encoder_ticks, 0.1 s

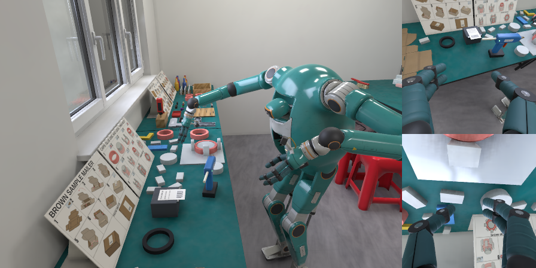R joints 42 64 -37 84 63 -61 -60, 564 -411 96, 41 3 -91, 9 99 8, 50, tips 0 -34 145, 12 33 147, -12 33 147. L joints -20 72 29 126 93 -49 72, 392 372 269, 64 -45 -63, -57 -82 0, 83, tips 0 51 146, 12 -49 147, -12 -50 147. Torso joints 479. Base. Camera 805 1098 761, -22 -89 -39, -97 26 -4
2531,2777,1623,3002,2764,1351,1367,50,0,-34,145,12,33,147,-12,33,147,1826,2866,2376,3477,3107,1492,2864,83,0,51,146,12,-49,147,-12,-50,147,479,0,0,2048

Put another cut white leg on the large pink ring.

2530,2778,1624,3000,2767,1353,1364,50,0,-35,146,12,33,147,-12,34,147,1826,2868,2376,3481,3103,1493,2871,83,0,50,146,12,-50,147,-12,-50,147,479,-2,-6,2048
